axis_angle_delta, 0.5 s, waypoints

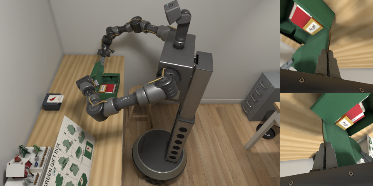R 659 -254 977, 6 64 -77, -90 37 23, 2. L 612 38 974, 24 -59 -77, 76 61 -24, 2. Base. Camera 69 969 1976, 13 -69 -71, -97 -24 5

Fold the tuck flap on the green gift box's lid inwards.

right position: -1.6 0.5 0.1; rotation: -0.97 0.05 0.24 0.8; gripper: 0.0
left position: -1.2 -1.1 0.2; rotation: 0.72 -0.05 0.69 0.6; gripper: 0.0
base: 0.0 0.0 0.0
